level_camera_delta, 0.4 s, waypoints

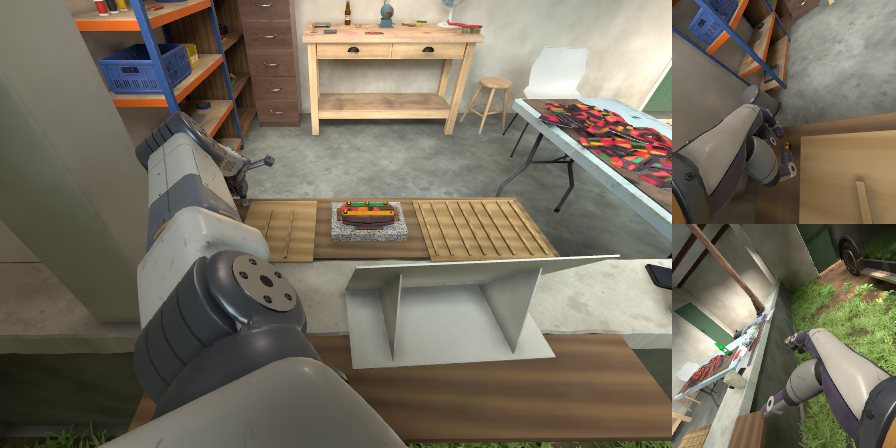R 540 336 -156, 30 30 91, 95 1 -32, 96, tips 15 -12 123, 21 106 124, 4 106 125, -13 107 122, -28 104 102. L -304 599 793, 0 100 -1, 46 -1 -89, 10, tips 17 -29 107, 17 -65 108, 6 -43 74, -10 -40 66, -22 -39 60. Base. Head 62 41. Camera 619, 0 66 75, 100 0 0

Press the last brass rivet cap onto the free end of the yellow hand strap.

R500500500 L493502502501500500501i500500500m500500500r500500500l500500500 B500500500
